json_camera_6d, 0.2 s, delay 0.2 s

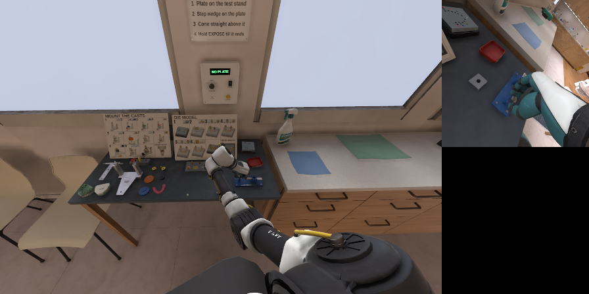R 105 163 825, -1 75 66, 98 -12 16, 17, tips 15 31 124, 24 63 125, 6 63 125, -10 40 66, -22 39 59. Base. Head -26 41. Camera 729, 0 -76 -66
{"arm": {"position": [0.105, 0.163, 0.825], "rotation": [-0.198, -0.650, 0.733, 0.980, -0.122, 0.156], "gripper": 0.017, "thumb": [0.015, 0.031, 0.124], "index": [0.024, 0.063, 0.125], "middle": [0.006, 0.063, 0.125], "ring": [-0.010, 0.040, 0.066], "little": [-0.022, 0.039, 0.059]}, "base": [0.000, 0.000, 0.000], "head": [-0.446, 0.712]}

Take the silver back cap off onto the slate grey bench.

{"arm": {"position": [0.105, 0.161, 0.826], "rotation": [0.492, -0.568, 0.659, 0.870, 0.322, -0.372], "gripper": 0.017, "thumb": [0.015, 0.030, 0.124], "index": [0.024, 0.063, 0.125], "middle": [0.006, 0.063, 0.125], "ring": [-0.010, 0.040, 0.066], "little": [-0.021, 0.039, 0.060]}, "base": [0.000, 0.000, 0.000], "head": [-0.444, 0.711]}
